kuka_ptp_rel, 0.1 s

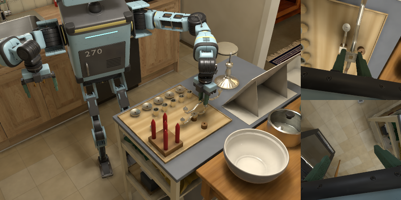R joints 134 72 -95 121 -74 101 -130, 379 -346 290, 0 0 -100, 0 100 0, 110. L joints 118 48 -110 76 99 -78 -50, 572 375 136, 0 0 -100, 97 25 0, 26. Torso joints 461. Base. Camera 1551 -259 1077, -73 26 -63, 37 93 -4

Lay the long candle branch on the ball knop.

L: PTP_REL {A1 1.16, A2 3.57, A3 0.40, A4 2.40, A5 -0.52, A6 -1.28, A7 -1.43}
L: GRIP(0.4)
